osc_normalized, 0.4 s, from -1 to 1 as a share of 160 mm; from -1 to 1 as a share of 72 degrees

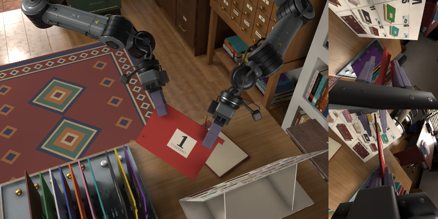R 585 -56 332, 71 28 -64, 70 -22 68, 9. L 667 75 284, 53 -47 -71, 71 -21 67, 40. Base. Camera 1271 -58 1081, -68 1 -73, 3 100 -2

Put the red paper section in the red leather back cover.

[0.000, 0.000, 0.000, 0.000, 0.000, 0.000, 1.00, 0.000, 0.000, 0.000, -0.001, 0.003, 0.000, 0.99, 0.000, 0.000, 0.000]
